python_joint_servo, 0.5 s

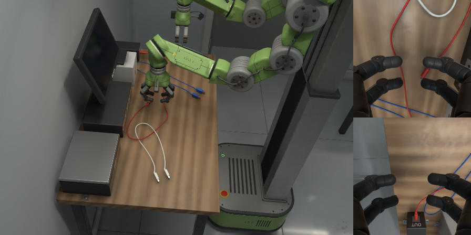R joints 10 -25 62 72 53 -139 -47, 435 -260 126, 0 0 -100, 0 100 0, 42, tips 18 -29 131, 18 29 131, -18 29 130, -18 -29 131. L joints -13 4 30 69 45 -128 -121, 509 97 70, 0 1 -100, 100 1 0, 27, tips 18 21 130, 18 -21 130, -18 -21 130, -18 21 130. Torso joints 795. Base. Camera 419 1145 1086, 0 -69 -73, -100 -7 6
right.servo_j([0.174, -0.438, 1.080, 1.251, 0.927, -2.425, -0.819])
right.gripper.move(0.042)
right.move_thumb(0.018, -0.029, 0.131)
right.move_index(0.018, 0.029, 0.131)
right.move_middle(-0.018, 0.029, 0.130)
right.move_ring(-0.018, -0.029, 0.131)
left.servo_j([-0.233, 0.063, 0.520, 1.199, 0.793, -2.234, -2.105])
left.gripper.move(0.027)
left.move_thumb(0.018, 0.021, 0.130)
left.move_index(0.018, -0.021, 0.130)
left.move_middle(-0.018, -0.021, 0.130)
left.move_ring(-0.018, 0.021, 0.130)
torso.move(0.795)
base.move(0.000, 0.000, 0.000)

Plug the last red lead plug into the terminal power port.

right.servo_j([0.175, -0.439, 1.080, 1.252, 0.928, -2.426, -0.818])
right.move_index(0.018, 0.030, 0.130)
left.servo_j([-0.340, 0.216, 0.404, 1.093, 0.723, -2.118, -2.412])
left.move_index(0.018, -0.022, 0.130)
left.move_middle(-0.018, -0.022, 0.130)
left.move_ring(-0.018, 0.022, 0.130)
